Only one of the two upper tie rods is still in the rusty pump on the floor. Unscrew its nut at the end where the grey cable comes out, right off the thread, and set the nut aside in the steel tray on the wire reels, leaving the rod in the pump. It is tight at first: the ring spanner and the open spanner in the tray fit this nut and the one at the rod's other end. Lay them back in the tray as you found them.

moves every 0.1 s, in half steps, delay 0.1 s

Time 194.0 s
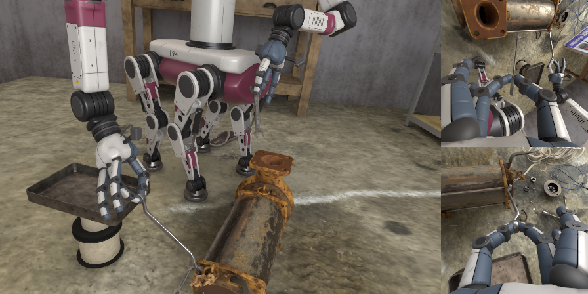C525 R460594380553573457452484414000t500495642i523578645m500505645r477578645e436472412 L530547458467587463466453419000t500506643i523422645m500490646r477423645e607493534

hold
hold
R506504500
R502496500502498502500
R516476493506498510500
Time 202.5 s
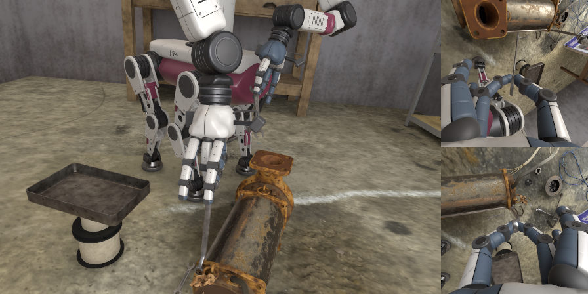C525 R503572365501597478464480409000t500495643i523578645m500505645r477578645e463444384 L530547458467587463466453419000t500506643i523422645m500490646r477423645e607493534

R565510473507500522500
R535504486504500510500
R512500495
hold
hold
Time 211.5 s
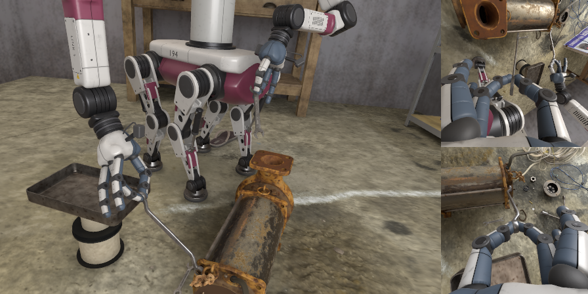C525 R460593380553573457453484413000t500495642i523578645m500505645r477578645e436472413 L530547458467587463466453419000t500506643i523422645m500490646r477423645e607493534

hold
hold
hold
R504502498
R502494500
R516476495506500510500
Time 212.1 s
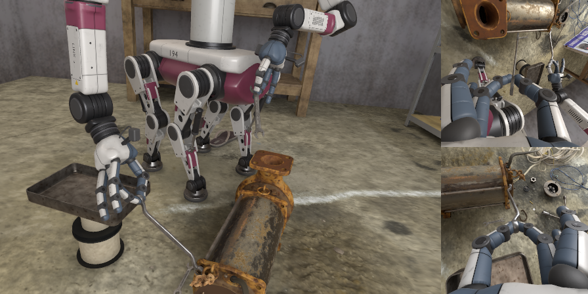C525 R459594380554572457452484414000t500495643i523578645m500505645r477578645e436473413 L530547458467587463466453419000t500506643i523422645m500490646r477423645e607493534

R535456488509500520500
R549444480511500525500
R557444479511500527500
R563448477511498525500
R567454479511498523500
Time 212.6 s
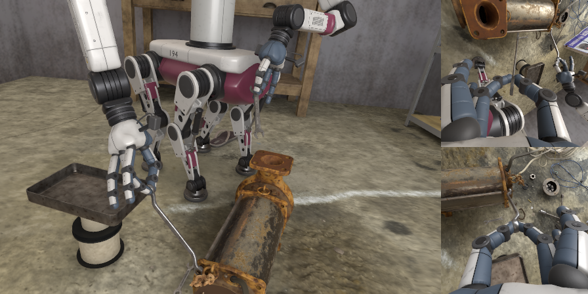C525 R468584377540583461454482413000t500495642i523578645m500505646r477578645e432457404 L530547458467587463466453419000t500506643i523422645m500490646r477423645e607493534

R569460479509498522500e538460454
R569466477509498522500
R573472473509500524500
R582476470511500527500
R592484468513498529500
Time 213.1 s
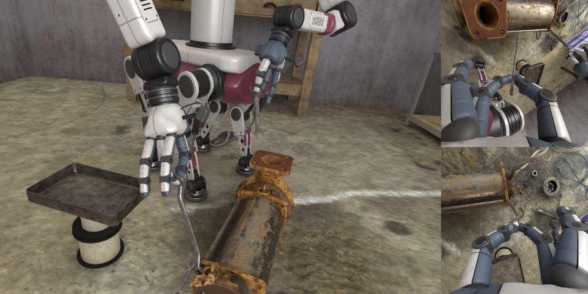C525 R485574371521593469459480411000t500495643i523578645m500505646r477578645e442446392 L530547458468587463466453419000t500506643i523422645m500490646r477423645e607493534

R602494463514498533500
R604502459512500535500
R594508460510500533500
R571512471509500524500
R539516486
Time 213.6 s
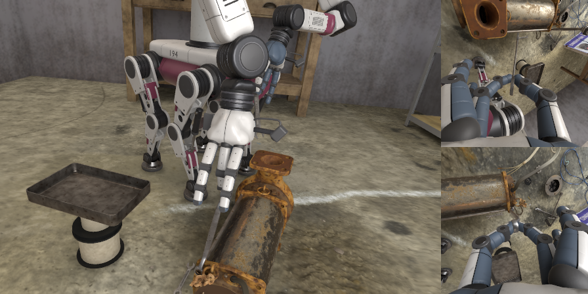C525 R510573361491598481466479408000t500495643i523578645m500505645r477578645e485445382 L530547458467587463466453419000t500506643i523422645m500490646r477423645e607493533

R502516498500500500500
R461504512495500488500
R429500523493500478500
R404504534489500469500
R392512541488500465500
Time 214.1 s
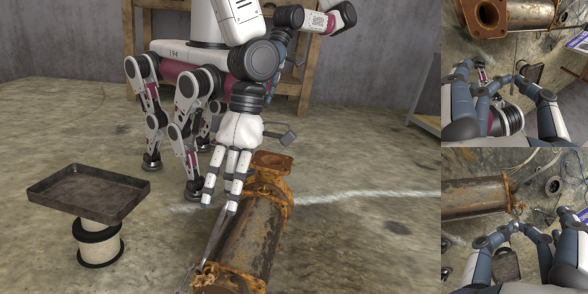C525 R508573362496598479465479409000t500495643i523578645m500505645r477578645e478443382 L530547458467587463466453419000t500506643i523422645m500490646r477423645e607493534

R392524539490500465500
R400534531490500467500
R413540526491500472500
R425546523493500474500
R433550521493500476500
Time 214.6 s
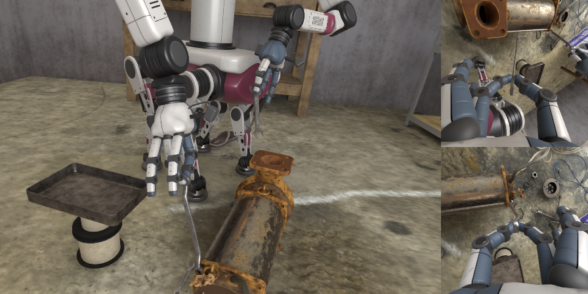C525 R484574371524591468459480411000t500495642i523578645m500505645r477578645e441447393 L530547458467587463466453419000t500506643i523422645m500490646r477423645e607493534

R437554521493500478500
R441562519493500478500
R447566520491500476500e506574540
R455568520491500474500
R463568516493500474500
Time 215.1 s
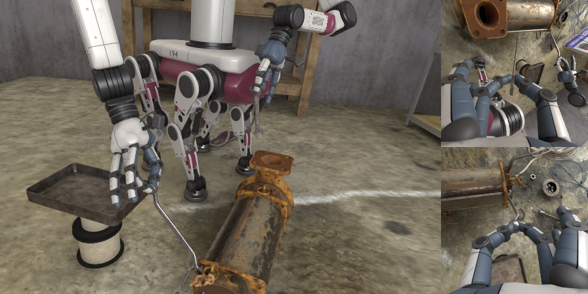C525 R466585377543581460455481413000t500495642i523578645m500505645r477578645e433459405 L530547458467587463466453419000t500506643i523422645m500490646r477423645e607493533

R475550515497500482500
R488522509498500492500
R506490498502500504500
R526464491507500516500
R545446482511500525500
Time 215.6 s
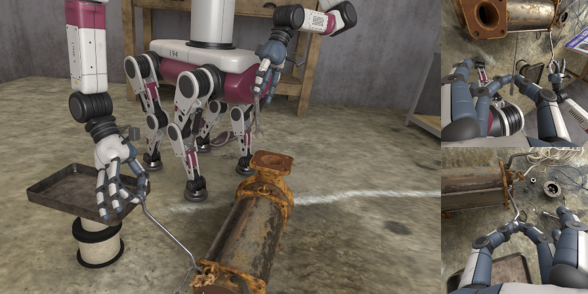C525 R460593380553573457452484414000t500495643i523578645m500505645r477578645e436471412 L530547458468587463466453419000t500506643i523422645m500490646r477423645e607493533

R555442479511500527500
R561444479511500527500
R567452479511498525500
R569460479511498523500
R567464477509498522500
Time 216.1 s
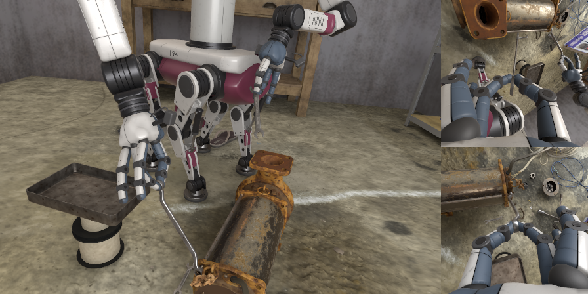C525 R473579374534587464456481412000t500495643i523578645m500505646r477578645e434452400 L530547458467587463466453419000t500506643i523422645m500490646r477423645e607493533

R571470475509498524500
R579476472511500527500
R586480468513500529500
R596490464512500533500
R604498459512498535500
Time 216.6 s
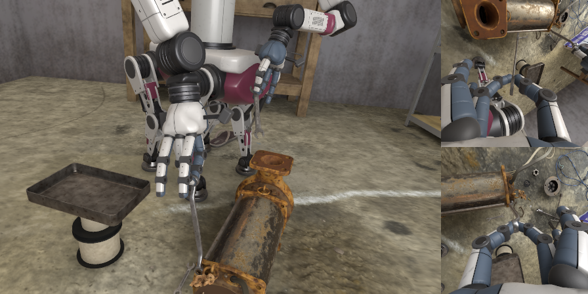C525 R492572368513595473461480410000t500495643i523578645m500505646r477578645e451445388 L530547458468587463466453419000t500506643i523422645m500490646r477423645e607493533

R596506458510498533500
R580512466509500528500
R547516480505500516500
R514518495
R472508507496500492500
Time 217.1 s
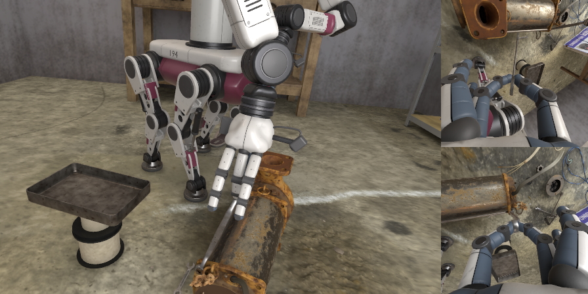C525 R513574360489598482466480408000t500495643i523578645m500505645r477578645e485446382 L530547458467587463466453419000t500506643i523422645m500490646r477423645e607493533

R439500519491500482500
R409502530489500471500
R392510537488500465500
R390520537488500465500
R396530533490502467500
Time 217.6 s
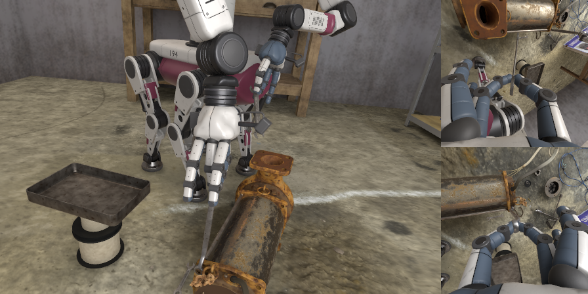C525 R497572367510596474462479410000t500495642i523578645m500505645r477578645e454444386 L530547458467587463466453419000t500506643i523422645m500490646r477423645e607493534

R409538528489500471500
R421546524491500474500
R431548521493500476500
R437552519493500478500
R439560517491500478500
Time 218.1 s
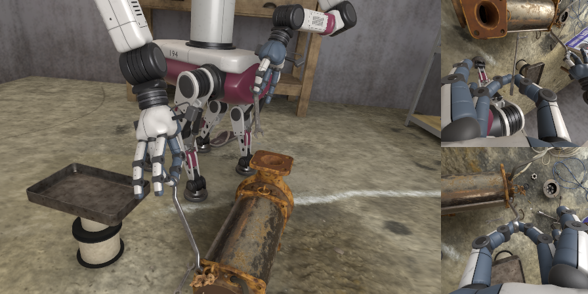C525 R478577373532588465457481412000t500495642i523578645m500505645r477578645e436450398 L530547458467587463466453419000t500506643i523422645m500490646r477423645e607493533

R443564517491500476500
R451568518493500476500
R459568516493500476500
R469560515493500478500
R481534511
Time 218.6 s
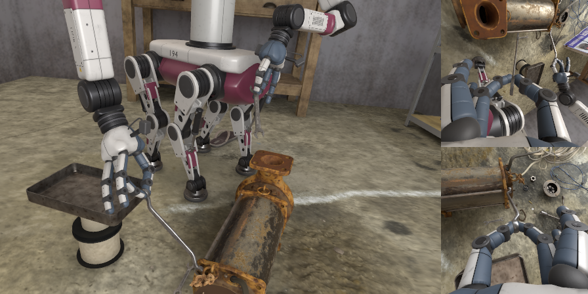C525 R462590378550576459454483413000t500495642i523578645m500505645r477578645e434466409 L530547458467587463466453419000t500506643i523422645m500490646r477423645e607493533

R498504504502500500500
R518474493505502512500
R537454486509502522500
R551444482511500527500
R557446479511498527500
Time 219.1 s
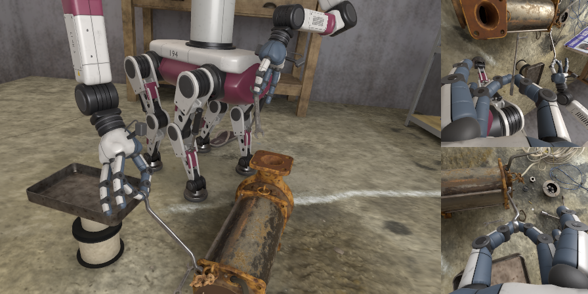C525 R464587378546579459453483413000t500495643i523578645m500505646r477578645e432460406 L530547458467587463466453419000t500506643i523422645m500490646r477423645e607493533

R561450479509498524500
R565456479509498522500
R567462477509500522500e540462454
R567466475509500522500
R573474473511500525500
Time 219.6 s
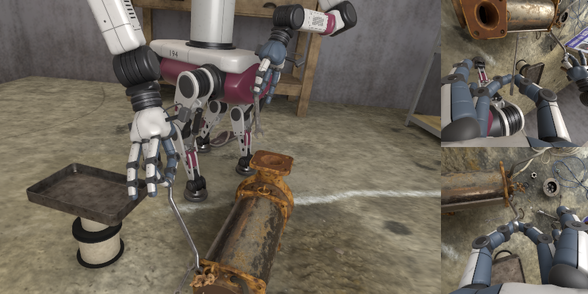C525 R480576372527590467458480412000t500495642i523578645m500505646r477578645e439447395 L530547458468587463466453419000t500506643i523422645m500490646r477423645e607493533

R582478470511500529500
R592484466511498531500
R600494461512498535500e648492453
R600502459512500537500e662500466
R592510462510500533500e651512485
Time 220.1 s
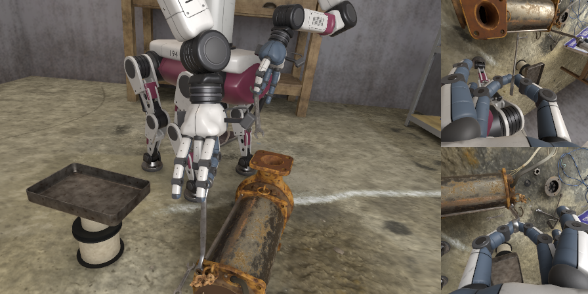C525 R503572364502597477464480409000t500495643i523578645m500505646r477578645e471444382 L530547458468587463466453419000t500506643i523422645m500490646r477423645e607493533

R567510473507500522500
R535504486
R510500494500500502500
hold
hold
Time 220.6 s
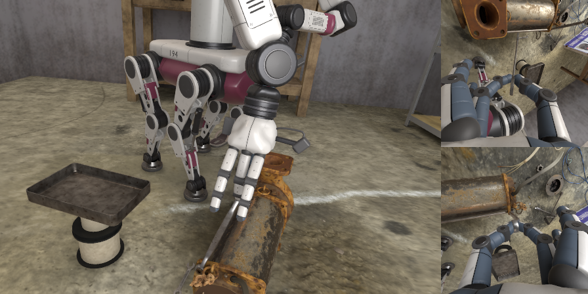C525 R514573360488598483466480408000t500495643i523578645m500505646r477578645e485447382 L530547458468587463466453419000t500506643i523422645m500490646r477423645e607493533

R498508500
R492516502498500496500
R468508508495500488500
R435502521493500480500
R404504532489500471500
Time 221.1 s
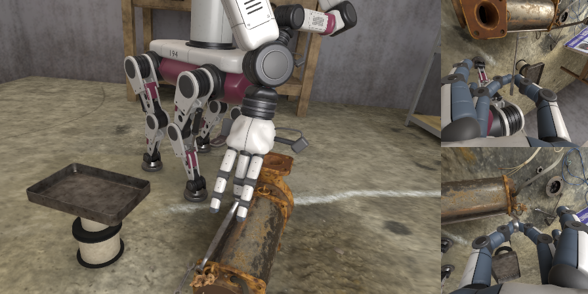C525 R510573361494598480465479409000t500495642i523578645m500505645r477578645e477445382 L530547458467587463466453419000t500506643i523422645m500490646r477423645e607493533

R390512539488500465500
R390524539490500465500
R398534533489500469500
R409542528491500474500
R421548524493500476500
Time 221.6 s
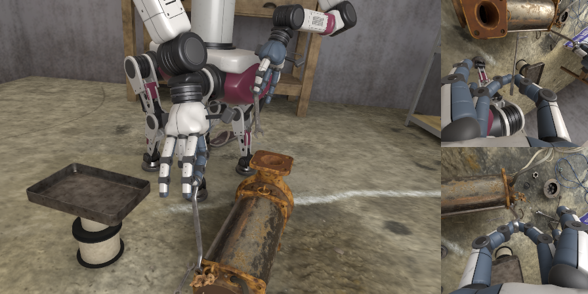C525 R487573370522592469459479411000t500495642i523578645m500505645r477578645e441447393 L530547458467587463466453419000t500506643i523422645m500490646r477423645e607493534

R433552521493500476500
R439554519493500478500
R441560517493500478500
R447564516491500478500
R453568518493500476500
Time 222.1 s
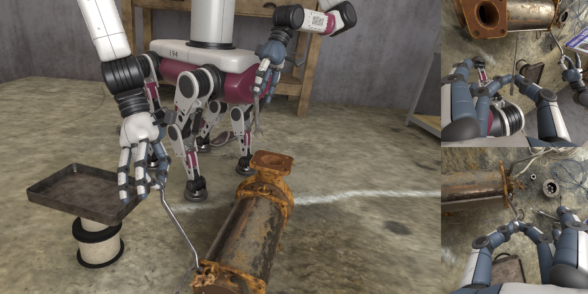C525 R469583376541583462455482412000t500495642i523578645m500505645r477578645e432458405 L530547458467587463466453419000t500506643i523422645m500490646r477423645e607493533

R461570516493500476500
R471562515493500478500
R484534509
R498504502500500500500
R518474493505502514500
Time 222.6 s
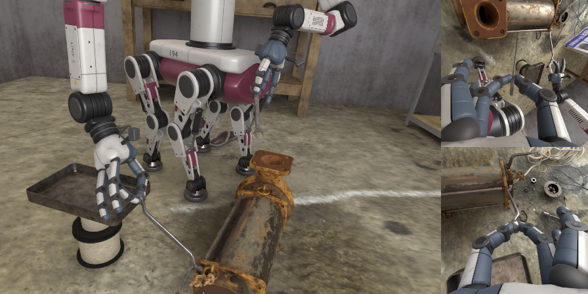C525 R459594380554572457453484413000t500495642i523578645m500505645r477578645e436473414 L530547458467587463466453419000t500506643i523422645m500490646r477423645e607493533

R539452486509502522500
R553444480511500527500
R559446479511498527500
R563450477511498525500
R567458477511498523500e528452455
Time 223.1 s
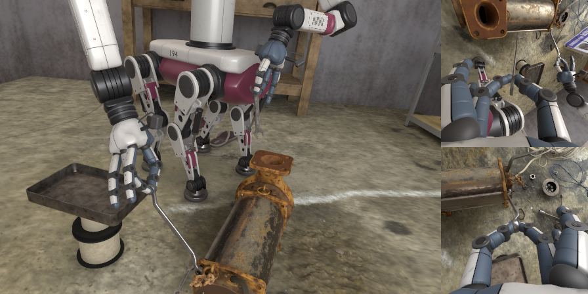C525 R468583376540583462455481413000t500495642i523578645m500505646r477578645e431456404 L530547458467587463466453419000t500506643i523422645m500490646r477423645e607493533

R569464477509500522500e546462450
R569468475509500522500
R575476475511500525500
R583478470511498527500
R594486466513498531500
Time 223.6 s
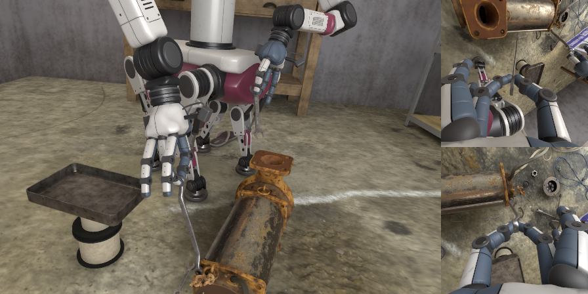C525 R486574370521593470459480411000t500495642i523578645m500505646r477578645e443446392 L530547458468587463466453419000t500506643i523422645m500490646r477423645e607493533

R602496461514500535500
R602504459512500535500
R590510462511500531500
R565514475507500522500
R533518488504500510500
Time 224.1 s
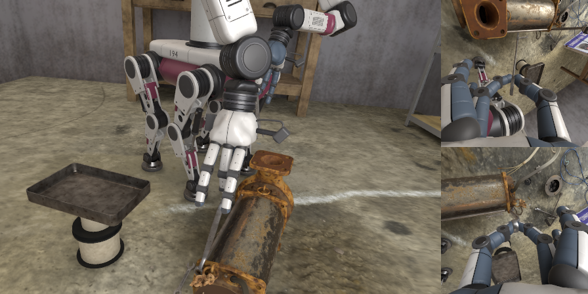C525 R511573361491598481466479408000t500495643i523578645m500505645r477578645e485445382 L530547458467587463466453419000t500506643i523422645m500490646r477423645e607493533

R492514502500500498500
R453504514495500486500
R423502526491500476500e386492499
R400506535490500467500e339504517
R390516539488500463500
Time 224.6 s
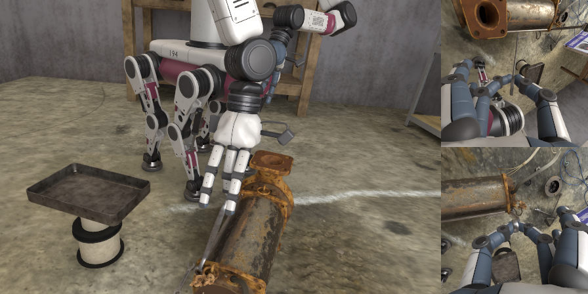C525 R505572363500597477464479409000t500495642i523578645m500505645r477578645e467444383 L530547458467587463466453419000t500506643i523422645m500490646r477423645e607493534

R392528535490500465500
R400536531491500470500
R415544526491500474500
R427548523493500476500
R435550521493500476500
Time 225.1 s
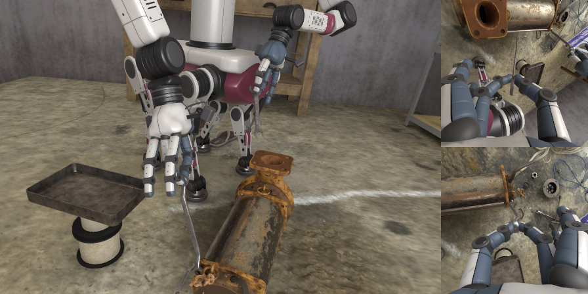C525 R481575372527590466458480412000t500495642i523578645m500505645r477578645e437449397 L530547458467587463466453419000t500506643i523422645m500490646r477423645e607493533

R439556519493500478500
R443564519493500478500e494564540
R449566520493500476500e512574537
R457568518493500474500
R465568516493500476500
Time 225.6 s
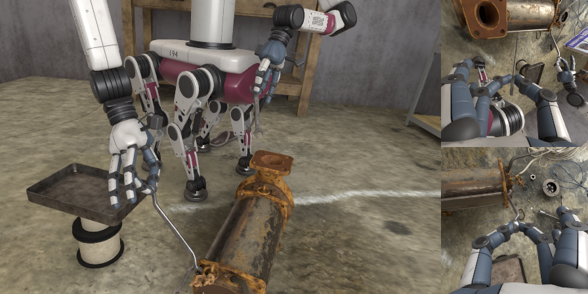C525 R464587377546579460454482413000t500495642i523578645m500505645r477578645e434464408 L530547458467587463466453419000t500506643i523422645m500490646r477423645e607493533

R477548513495500484500
R490518508
R508488498504500506500
R529462489507500518500
R545446482509500524500
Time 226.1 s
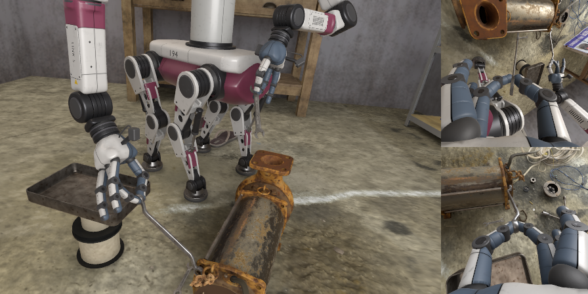C525 R461592379552574458453484414000t500495643i523578645m500505645r477578645e435467409 L530547458468587463466453419000t500506643i523422645m500490646r477423645e607493533

R555444481511500527500
R561448479511498525500
R567452477511498523500
R569460477511500523500
R569466479509500522500
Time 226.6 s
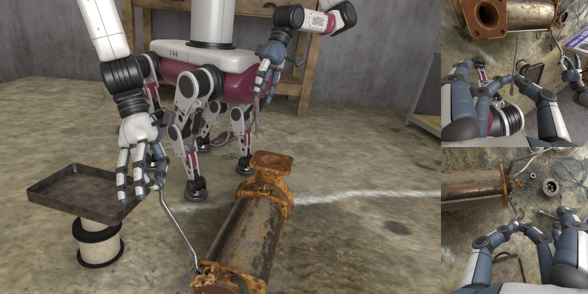C525 R475578374533588465456481412000t500495642i523578645m500505646r477578645e435450398 L530547458468587463466453419000t500506643i523422645m500490646r477423645e607493533

R573470475509498524500
R579476472511498527500
R588480468513500529500
R598490465513500531500
R606500459514498535500
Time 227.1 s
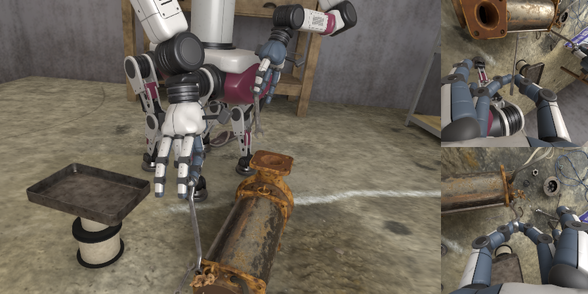C525 R492572368513595472461480410000t500495643i523578645m500505646r477578645e450445388 L530547458468587463466453419000t500506643i523422645m500490646r477423645e607493533

R598508461512498533500
R582512468509500526500
R547516482505500516500
R512518495502500504500
R472508509496500492500
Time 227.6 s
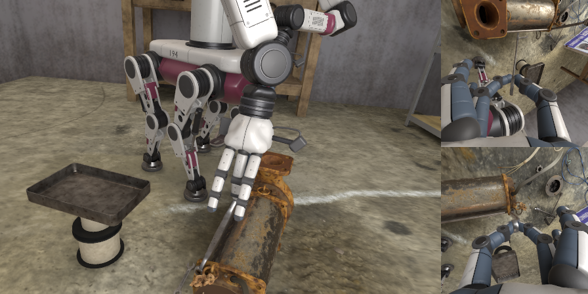C525 R513574360489598482466479408000t500495643i523578645m500505645r477578645e485446382 L530547458467587463466453419000t500506643i523422645m500490646r477423645e607493533

R439500521493500482500e414490496
R410502532489500471500e362496506
R392510539488500463500e335508526
R390520537490500463500e346520545
R398532533492500468500e373528556
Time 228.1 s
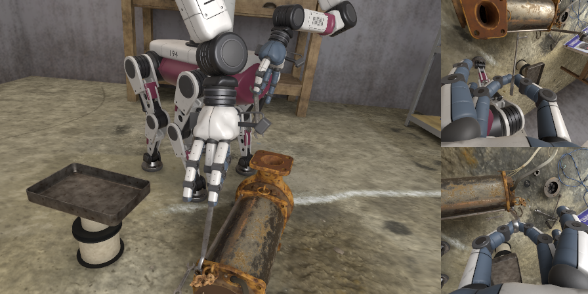C525 R497572367511596473462479410000t500495642i523578645m500505645r477578645e453445387 L530547458467587463466453419000t500506643i523422645m500490646r477423645e607493534

R409540530491500472500
R419546526491500476500
R431550521493500478500
R441552519493500476500
R443558519493500476500
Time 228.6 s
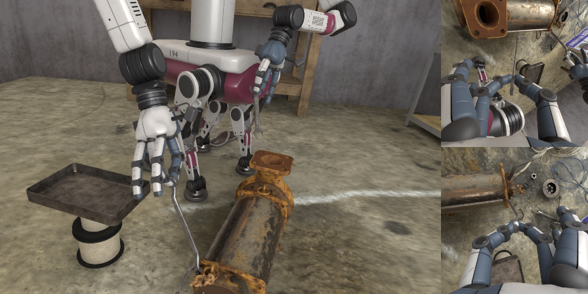C525 R477577373531588465458480412000t500495642i523578645m500505645r477578645e435450398 L530547458467587463466453419000t500506643i523422645m500490646r477423645e607493533

R447564520493500478500e502566536
R453566518493500476500
R461566514493500476500
R471562515495500478500
R490542510497500486500
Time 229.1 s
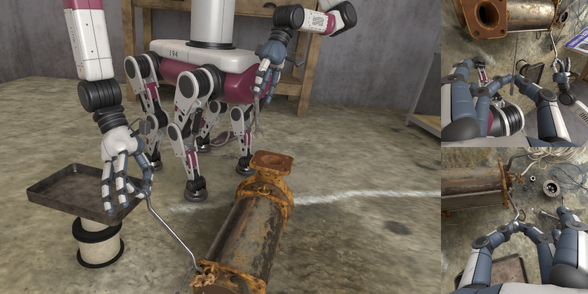C525 R461591379551575458453483413000t500495642i523578645m500505645r477578645e435471412 L530547458468587463466453419000t500506643i523422645m500490646r477423645e607493533

hold
hold
hold
hold
R504502498
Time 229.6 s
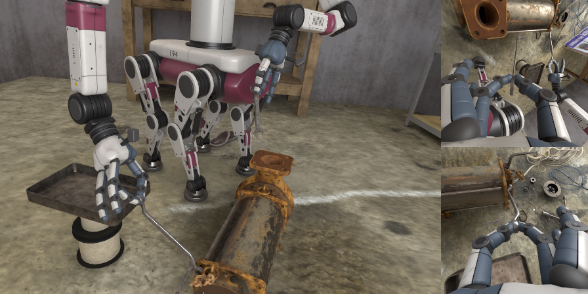C525 R459594380554572457452484414000t500495642i523578645m500505645r477578645e437474414 L530547458468587463466453419000t500506643i523422645m500490646r477423645e607493533

R502494498502500502500
R514476493505500512500
R535454486509500520500
R549444480511498525500
R557446481511498527500
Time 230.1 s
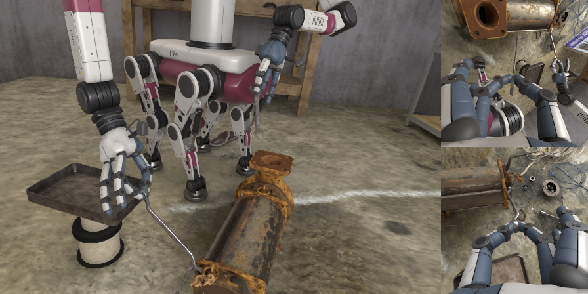C525 R464588378547578459453483413000t500495643i523578645m500505645r477578645e434465408 L530547458467587463466453419000t500506643i523422645m500490646r477423645e607493533

R563448479511498525500
R569454479511500523500
R569462477509500522500
R569466477509498522500e550466452
R575472473511498525500
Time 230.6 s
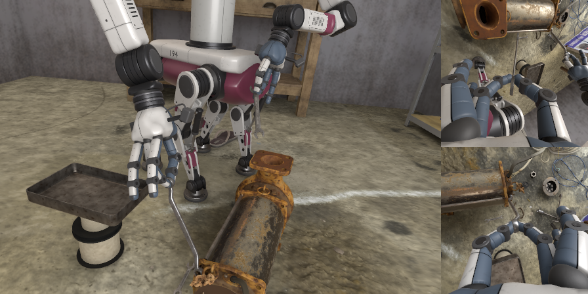C525 R479576372528590467457480412000t500495643i523578645m500505646r477578645e435450398 L530547458468587463466453419000t500506643i523422645m500490646r477423645e607493533

R583476470511500527500
R592484468513500529500
R600494463512498533500
R604502459512498535500
R594508460510500533500
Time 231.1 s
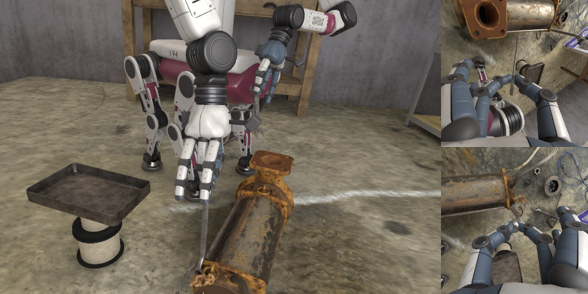C525 R501572364503597477463479409000t500495643i523578645m500505645r477578645e461444384 L530547458468587463466453419000t500506643i523422645m500490646r477423645e607493533

R574514469509500524500
R539516486
R500516500500500500500
R459504512495500488500
R431500523493500478500
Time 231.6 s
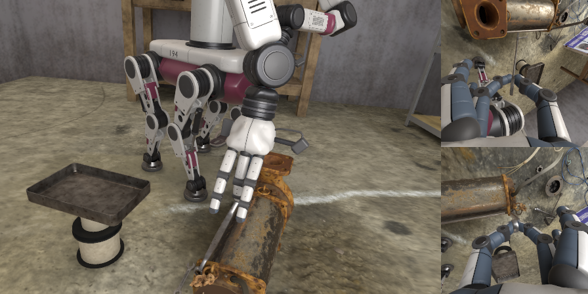C525 R511573360492598480466479409000t500495643i523578645m500505645r477578645e484445382 L530547458467587463466453419000t500506643i523422645m500490646r477423645e607493533

R406504534491500470500
R394512539490500465500
R396522537490500467500
R404532532489502469500
R415540526491500472500
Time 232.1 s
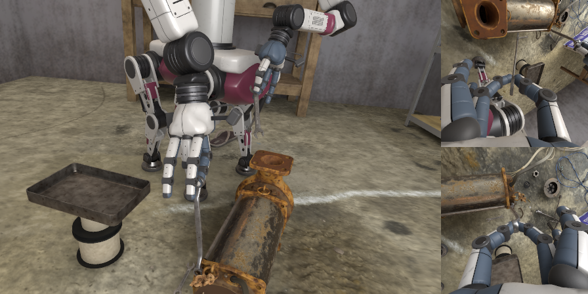C525 R489573369519593470460479411000t500495642i523578645m500505645r477578645e447446390 L530547458467587463466453419000t500506643i523422645m500490646r477423645e607493533

R423546522493500474500
R433548521493500476500
R439552521493500478500
R443560519493500478500
R447564518493500476500
